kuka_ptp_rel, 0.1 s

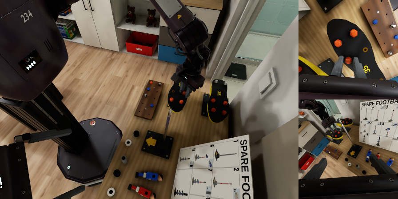R joints -38 56 67 144 -71 22 -79, 370 -241 334, 53 64 -56, 56 -76 -33, 110. L joints 110 16 -135 71 -58 30 -164, 597 163 149, 0 0 -100, -76 65 0, 24. Torso joints 737. Base. Camera 551 -282 669, -15 57 -81, 97 25 0

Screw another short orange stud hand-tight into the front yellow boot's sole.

L: PTP_REL {A1 -1.28, A2 0.77, A3 2.62, A4 -0.76, A5 -2.41, A6 -1.63, A7 10.33}
